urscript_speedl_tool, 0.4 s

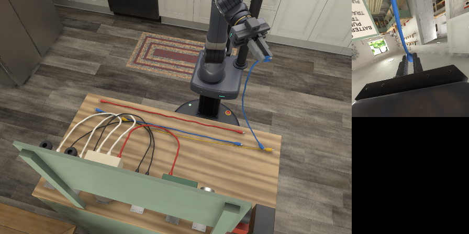R 254 598 595, 39 16 -91, 92 1 40, 16. Base. Camera 1288, -1 84 54, 100 1 0

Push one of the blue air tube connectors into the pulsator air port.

speedl(in_tool([0.205, -0.193, -0.023, 0.28, 0.43, 0.07]), a=5)
rq_move(255)
set_base([0.000, 0.000, 0.000])
